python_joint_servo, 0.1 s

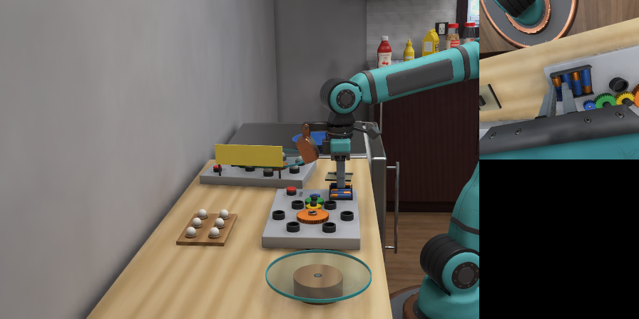R joints -27 -27 127 0 80 19, 346 148 917, 0 0 -100, -14 99 0, 12. Camera 142 1534 1392, 31 -91 -28, -95 -31 -6
arm.servo_j([-0.476, -0.466, 2.211, 0.004, 1.398, 0.338])
arm.gripper.move(0.012)

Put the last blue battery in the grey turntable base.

arm.servo_j([-0.475, -0.464, 2.212, 0.005, 1.397, 0.337])
arm.gripper.move(0.022)
